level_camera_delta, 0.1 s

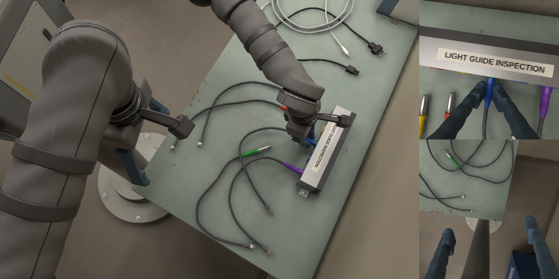R -144 502 182, 0 100 0, -21 0 -98, 124. L 224 791 291, 28 96 -5, -50 10 -86, 11. Camera 829, -6 93 35, 100 7 0

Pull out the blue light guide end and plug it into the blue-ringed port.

L493500504500500500489
